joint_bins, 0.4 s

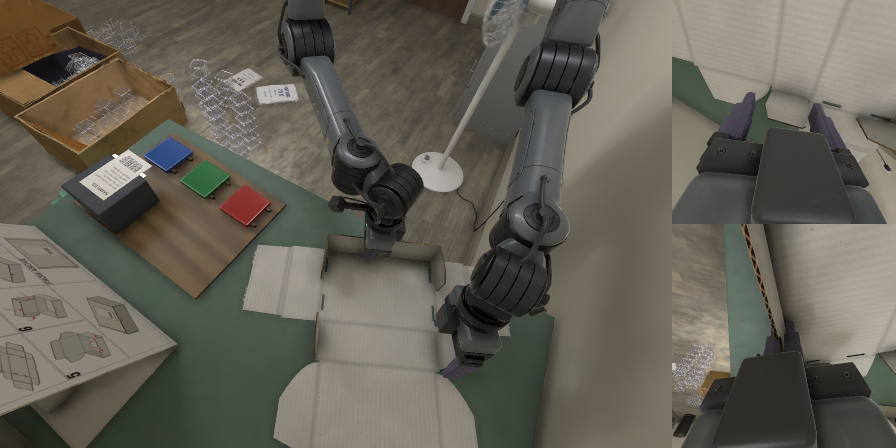R joints 16 -5 -24 72 -35 -89 -32, 462 -29 862, 1 -4 -100, 100 2 1, 7. L joints 37 -4 -17 48 -11 -73 -61, 649 112 901, 20 1 -98, -98 -2 -21, 78. Torso joints 581. Base. Camera 770 -116 1457, -52 2 -85, -10 99 8

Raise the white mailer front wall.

128 130 125 125 129 133 129 0 133 127 124 104 132 147 127 212 128 128 128 128
